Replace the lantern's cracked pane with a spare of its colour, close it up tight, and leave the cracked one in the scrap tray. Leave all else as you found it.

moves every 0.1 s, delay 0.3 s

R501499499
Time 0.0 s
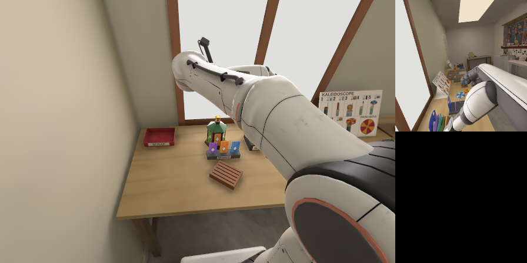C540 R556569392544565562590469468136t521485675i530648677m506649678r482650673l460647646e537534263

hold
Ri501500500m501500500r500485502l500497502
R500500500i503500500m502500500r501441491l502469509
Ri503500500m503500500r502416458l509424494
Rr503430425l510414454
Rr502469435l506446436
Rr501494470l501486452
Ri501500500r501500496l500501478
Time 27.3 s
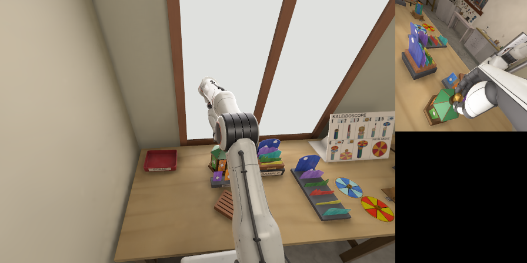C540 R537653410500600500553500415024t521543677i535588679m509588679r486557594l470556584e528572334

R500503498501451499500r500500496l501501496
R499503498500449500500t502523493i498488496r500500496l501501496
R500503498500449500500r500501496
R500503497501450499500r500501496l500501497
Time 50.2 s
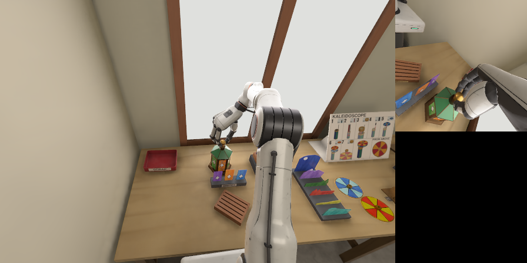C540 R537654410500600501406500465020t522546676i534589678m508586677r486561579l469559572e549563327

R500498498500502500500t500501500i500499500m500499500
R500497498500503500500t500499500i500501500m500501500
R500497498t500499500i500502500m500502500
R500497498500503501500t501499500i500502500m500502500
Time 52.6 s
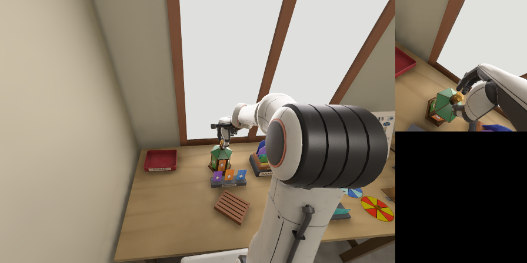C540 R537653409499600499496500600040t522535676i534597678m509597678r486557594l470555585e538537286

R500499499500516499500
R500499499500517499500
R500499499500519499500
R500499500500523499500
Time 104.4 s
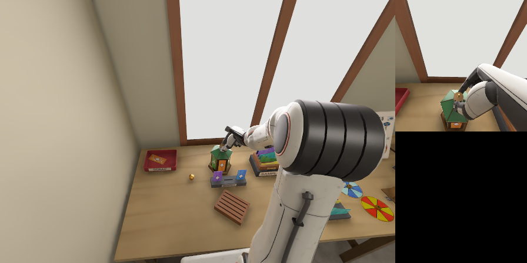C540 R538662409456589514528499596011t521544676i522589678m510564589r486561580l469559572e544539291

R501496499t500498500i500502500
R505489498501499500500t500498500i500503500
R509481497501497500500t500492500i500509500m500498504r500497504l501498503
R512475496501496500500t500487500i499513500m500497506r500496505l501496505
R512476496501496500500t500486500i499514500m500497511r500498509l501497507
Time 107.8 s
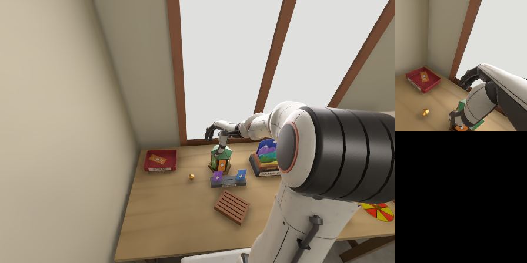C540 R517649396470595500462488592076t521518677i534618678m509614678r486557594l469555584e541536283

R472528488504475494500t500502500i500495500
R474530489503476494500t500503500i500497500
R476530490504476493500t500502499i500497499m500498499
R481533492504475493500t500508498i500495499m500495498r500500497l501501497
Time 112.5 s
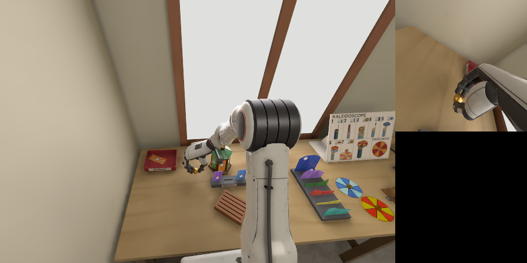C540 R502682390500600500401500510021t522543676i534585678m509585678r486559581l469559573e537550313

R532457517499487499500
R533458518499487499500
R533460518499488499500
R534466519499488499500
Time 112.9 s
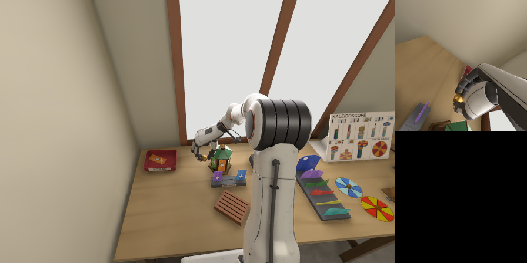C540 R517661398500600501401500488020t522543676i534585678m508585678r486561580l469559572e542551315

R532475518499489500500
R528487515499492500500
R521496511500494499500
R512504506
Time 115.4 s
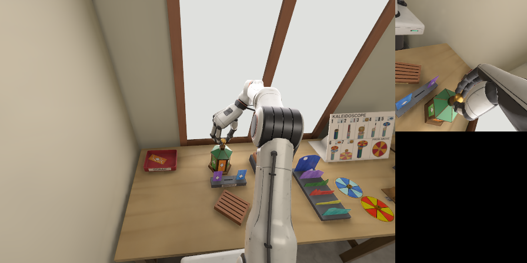C540 R537651410500600500406500466020t522543676i534585677m509585677r486561580l469559572e548563327

R501502498
R501497498
R500493499
R500490499t502518495i499491497m500493497
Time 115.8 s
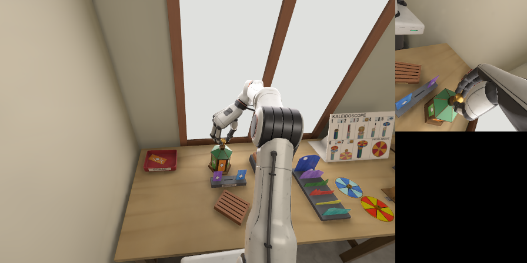C540 R537651410500600500406500466020t522543676i533585677m509585677r486561580l469559572e548563327

R500492499t502514496i499493498m500495498
hold
R500499499
hold
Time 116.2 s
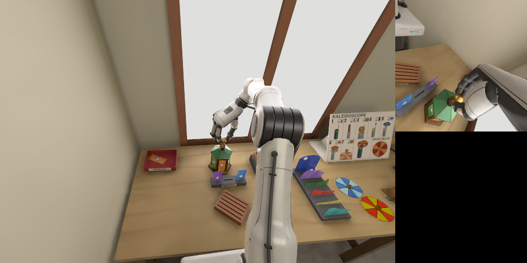C540 R537648410500600501406500466021t522543676i534585677m509585677r486561580l469559572e548562326

hold
R500501499
R500504498
R500505498
R500504499
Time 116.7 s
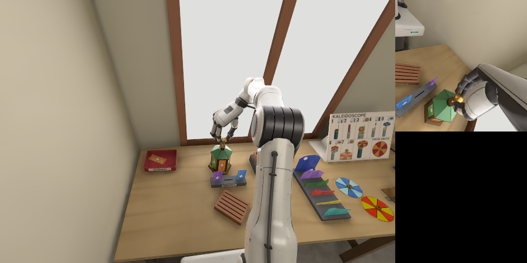C540 R537649410500600500406500466021t522543676i534585677m509585677r486561580l469559572e548562326

R499503500
R498502500
R498500499
R499499497
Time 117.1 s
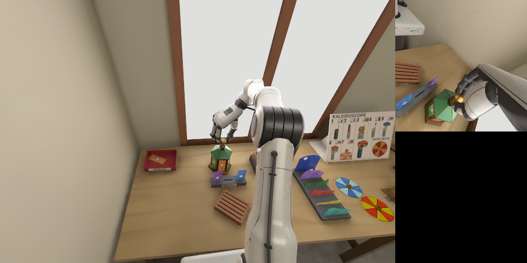C540 R537651410500600500406500466021t522543676i534585677m509585677r486561580l469559572e548563327

R500500497
R501500497
R502500498
R503499498
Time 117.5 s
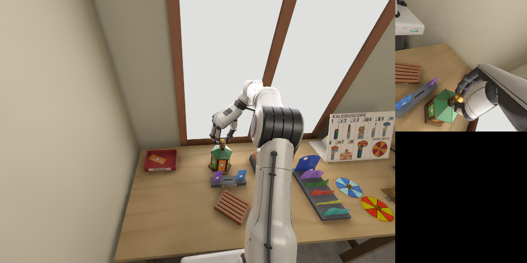C540 R537651409500600500406500466021t522543676i534585677m509585677r486561580l469559572e548562326

R503499499
R503499501
R502499502t502516496i498490497m499493498
R501499502t502518495i498489497m499492497
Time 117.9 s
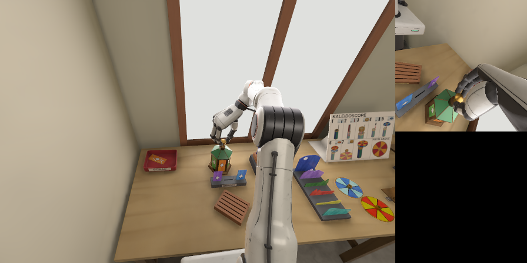C540 R537651409500600500406500466021t522543676i534586678m509586677r486561580l469559572e549562326

Rt502520494i498488496m499491496
R500500501
R499500501
R498499500m500491497
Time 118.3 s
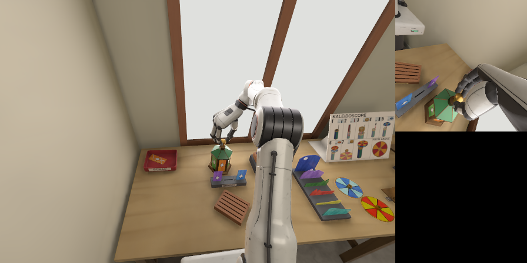C540 R537651410499600500406499466021t522544676i534586678m508586678r486561580l469559572e549563327

R498499498
hold
R500500498t502516496i498490497m500493497
R502501498t502513497i498491498m500494498
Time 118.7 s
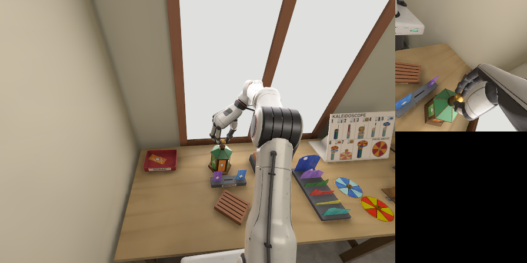C540 R536652409500600500406500466020t522544676i534585678m509585678r486561580l469559572e548563327

R502502499
R501502499
Ri498491497
Rt502515496m500494497
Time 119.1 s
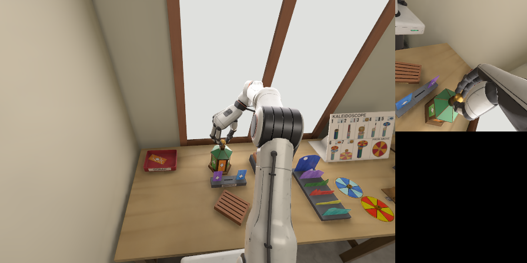C540 R537652409500600500406500466021t522543676i534585678m509585678r486561580l469559572e548563327

Rt502517495i498490496m500493497
Rt503520494i498489496m500492496
R501500499500501500500t503521494
R501501499500511500500t503520494
R501503499500524500500
R501504499500537500500
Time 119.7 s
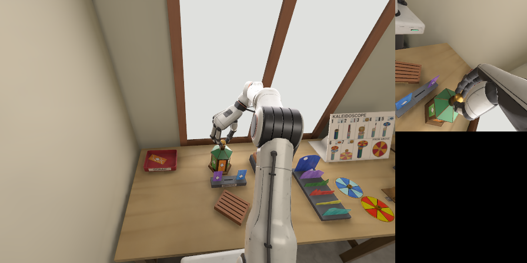C540 R537653409500600500406500466020t522543676i534585678m509585678r486561580l469559572e549563327

R501504499500545500500
R501504498500548500500
R501504498501549500500
R501504498501547499500
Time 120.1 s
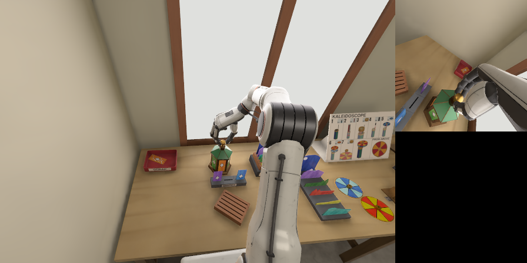C540 R537653410500600498403500525020t522543676i534585678m509585677r486561580l469559572e549553316

R500504498501544499500
R500504498501539499500
R500504498501532499500
R500504498501527499500
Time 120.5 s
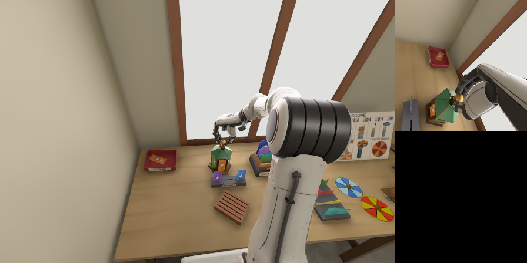C540 R537653410500600498435501576020t521543676i534585678m509585677r486561580l469559572e544542299

R500504498500523499500
R500505498500521499500
R500505498500518499500
R500505498500515499500
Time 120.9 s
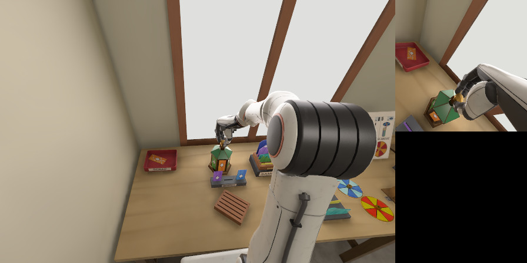C540 R537653410499600499472501596020t521543676i534585678m509585677r486561580l469559572e541538290

R500505498500514499500
R500505498499514499500
R500505498499515500500
R500505498499515500500
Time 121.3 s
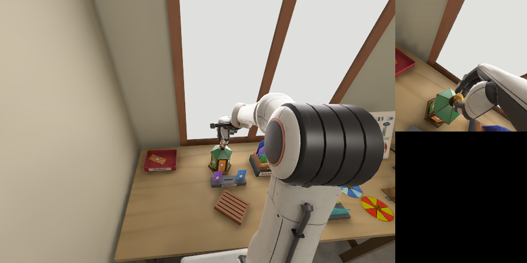C540 R537653410500600500499500600020t521543676i534585678m509585677r486561580l469559572e539537287

R500505498499515499500
R500505498499516499500
R500505498499518499500
R500505498499522499500
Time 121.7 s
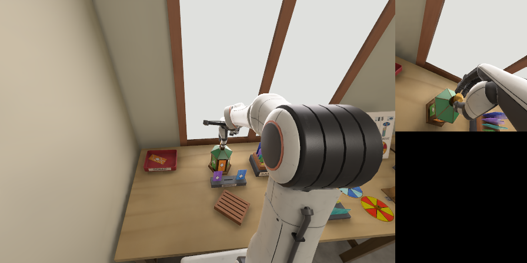C540 R537653410499600500518500598020t521543676i534585678m509585677r486561580l469559572e537537287

R500505498499526499500t504520494i498488496m499492498
R500505498499532500500
R500505498499539500500
R499505499499545499500
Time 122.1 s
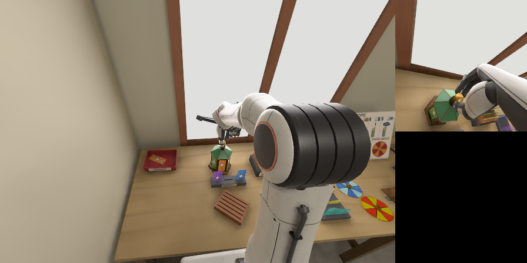C540 R537653410499600500548500587020t521543676i534585677m509585677r486561580l469559572e535538289

R499505499498547499500
R499505499498549499500
R499505499498550500500
R499505499498550500500
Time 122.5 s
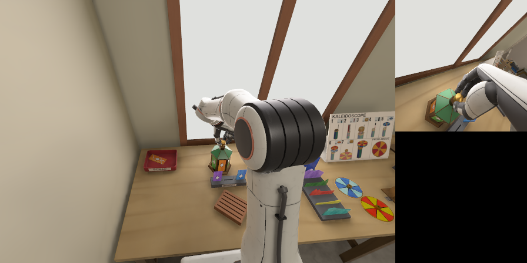C540 R537653410499600501591500541020t521543676i534585677m508585678r486561580l469559572e529543300

R499505499498550500500
R499505500498550501500
R499505500499552501500
R499505500499547501500
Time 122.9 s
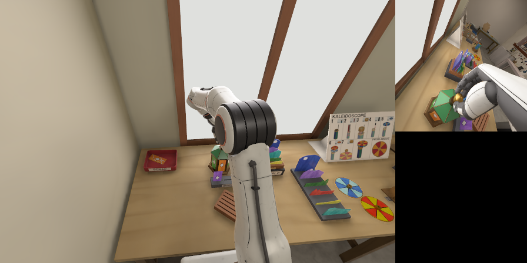C540 R537653410501600501595499469020t521543676i534585677m508585678r486561580l469559572e524556319

R500505500499538501500
R500505500499524502500
R499505500500510502500
hold
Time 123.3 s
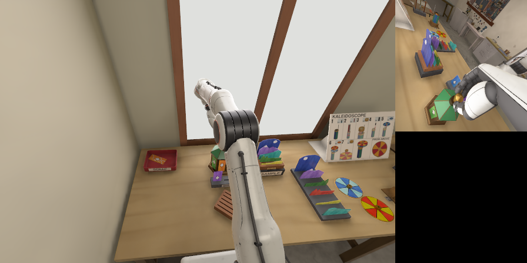C540 R537653410501600500554499416020t521544676i534585677m508585678r486561580l469559572e527571334

hold
R499503500499499500500t504515496i498490497m500494498
R499501500500498500500t501505499i499497499m500498499
R499500500500498501500t500499500i500501500m500501500
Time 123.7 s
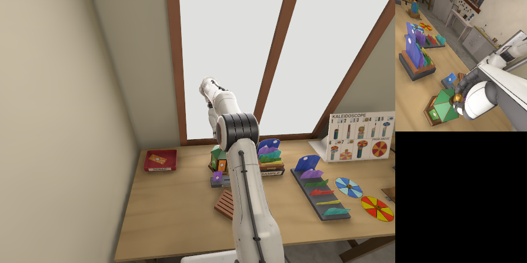C540 R537653410500600500546500411020t521544676i534585677m508585678r486561580l469559572e528573335

R499500500500497501500i500501500m500501500
R499500500500497500500t500498500i500501500m500501500
R498499499501494500500t500497500i500501500m500502500
R499500499501485500500t500494500i500506500m500507500r500499502l500499502
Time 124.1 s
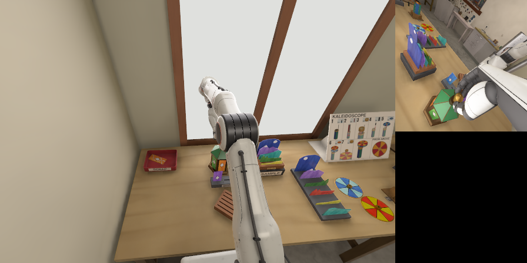C540 R537653410500600499549499413023t522542676i535587678m508587678r486561580l469559572e528573335

R500500499500475500500t500494500i499509499m500511499r500500505
R500499498500463500500t500497500i499509499r500499506l501497507
R500498498501454500500t500499500i499504500m501504500r500499504l501498505
R500497497501450500500r500495506l501497505
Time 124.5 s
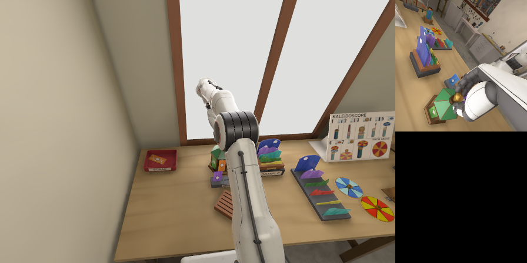C540 R537653410500600499567500426035t522537676i535594678m508594678r486561582l469558574e526568331

R500498498501448500500m500499500r500497507l501498504
R500498498501450499500m500499500
R501498498501451499500r500500503l501500502
R501498498501452500500r500500502l500501502
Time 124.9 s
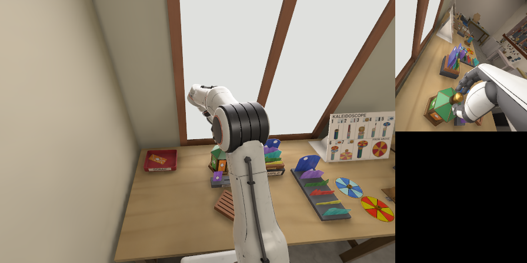C540 R537653410499600499600501499041t522536676i534598678m509598678r486557591l470554581e525552314

R502498498502453501500
R502498498502455501500l500501502
R501498498502458500500
R502498498502464500500
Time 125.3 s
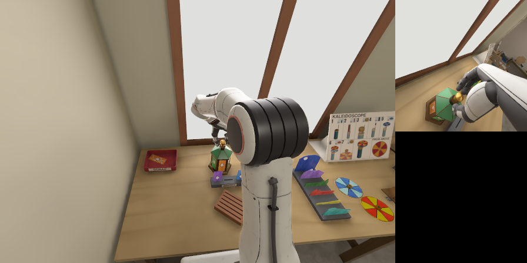C540 R537653410500600498581501558040t522536676i534598678m509597678r486557594l470555584e530541296

R502498498501470501500
R502498499501475501500
R502498500501479501500
R502498500501483501500
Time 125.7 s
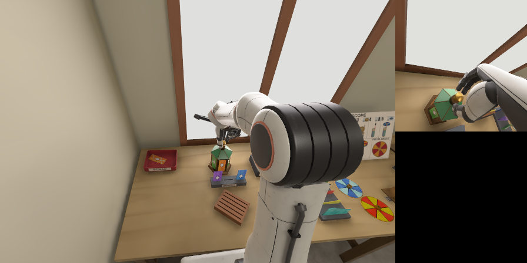C540 R536653409500600499538501592040t522536676i534598678m509597678r486557594l470555585e535537287

R502499499501485501500
R501499499500485501500
R501499499500485500500
R501499500501485500500
